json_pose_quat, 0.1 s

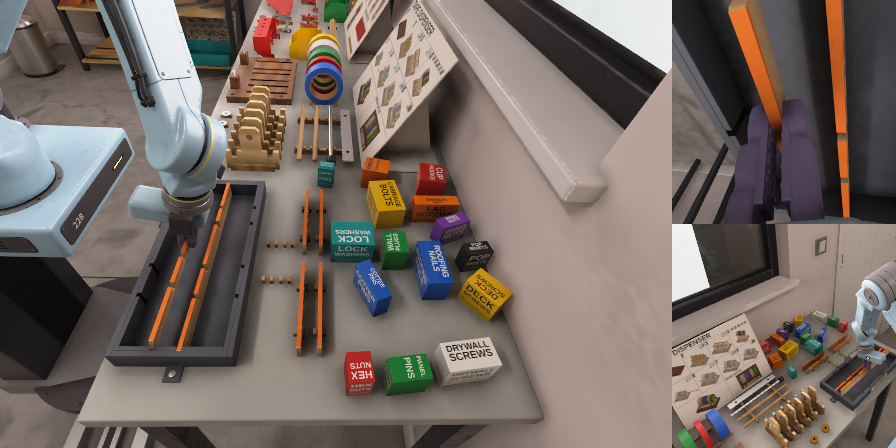R 419 -126 61, -22 0 -98, 98 0 -22, 5. Base. Camera 630 -509 510, 5 69 -73, 100 -2 6
{"arm": {"position": [0.419, -0.126, 0.061], "rotation": [0.078, -0.702, -0.703, 0.079], "gripper": 0.005}, "base": [0.000, 0.000, 0.000]}

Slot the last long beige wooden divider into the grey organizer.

{"arm": {"position": [0.418, -0.127, 0.060], "rotation": [0.049, -0.705, -0.705, 0.055], "gripper": 0.000}}
